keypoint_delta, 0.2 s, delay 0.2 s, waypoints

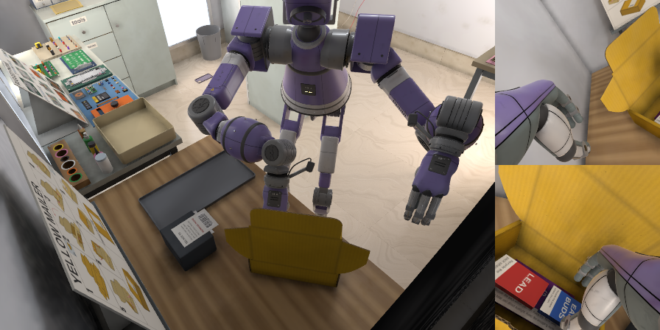R 25 793 519, 0 100 -2, -22 -2 -98, 58, tips 15 10 124, 21 83 125, 4 83 125, -12 84 122. L 317 635 458, -11 98 -17, 50 20 84, 30, tips 15 -24 124, 21 -70 125, 4 -69 125, -13 -70 121. Base. Camera 883, -6 71 70, 100 8 0

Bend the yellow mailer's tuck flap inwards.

R500455512502499506499500497t500500500i500500500m500500500r500500500 L500500500502500504498499496t500500499 B500500500
